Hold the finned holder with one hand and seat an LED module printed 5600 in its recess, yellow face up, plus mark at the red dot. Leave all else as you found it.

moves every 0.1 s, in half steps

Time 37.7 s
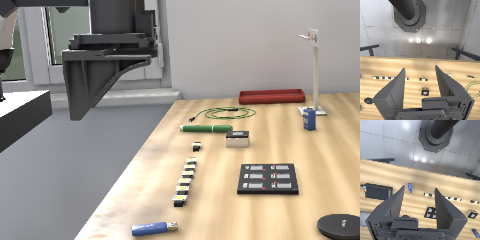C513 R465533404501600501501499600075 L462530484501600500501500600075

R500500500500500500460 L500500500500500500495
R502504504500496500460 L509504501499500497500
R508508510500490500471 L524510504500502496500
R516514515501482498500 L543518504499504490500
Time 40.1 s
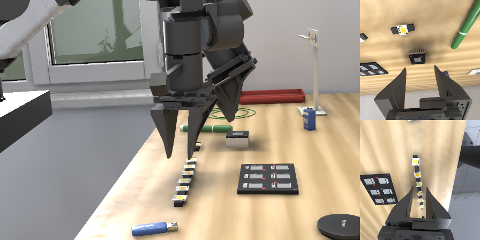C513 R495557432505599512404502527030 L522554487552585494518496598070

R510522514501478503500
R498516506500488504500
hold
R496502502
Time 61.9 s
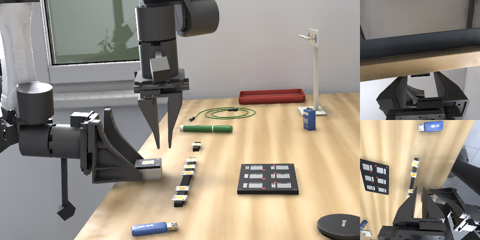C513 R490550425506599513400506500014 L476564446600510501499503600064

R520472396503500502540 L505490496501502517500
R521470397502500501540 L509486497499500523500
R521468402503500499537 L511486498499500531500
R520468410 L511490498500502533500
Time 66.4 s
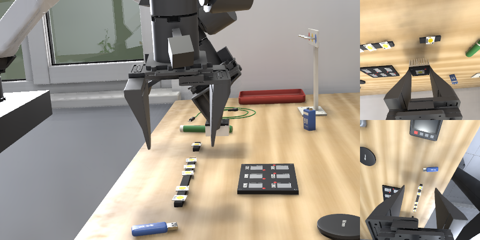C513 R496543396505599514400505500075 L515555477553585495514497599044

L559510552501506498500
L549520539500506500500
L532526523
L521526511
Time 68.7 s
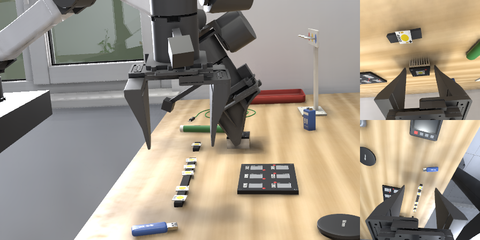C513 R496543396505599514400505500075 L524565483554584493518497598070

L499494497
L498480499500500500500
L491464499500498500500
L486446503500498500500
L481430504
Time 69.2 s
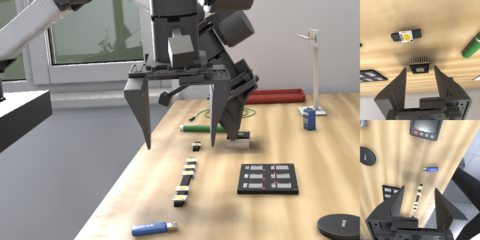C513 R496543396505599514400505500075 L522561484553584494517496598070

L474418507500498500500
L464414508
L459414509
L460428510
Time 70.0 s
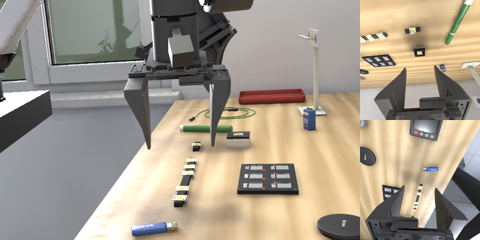C513 R496543396505599514400505500075 L512538486553584494517497599070

L497492498
hold
hold
hold
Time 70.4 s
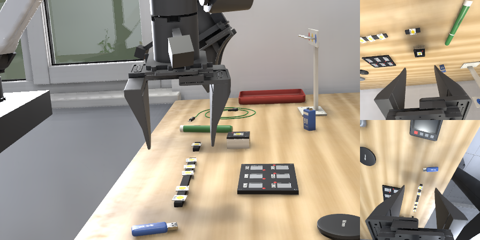C513 R496543396505599514400505500075 L512538486553585494517497598070

hold
hold
hold
hold
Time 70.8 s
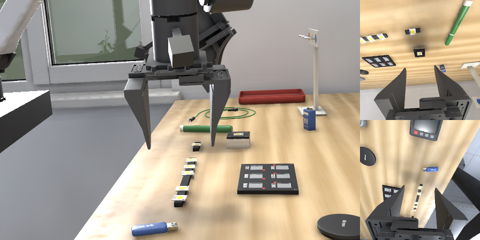C513 R496543396505599514400505500075 L512538486553585494517497598070

done
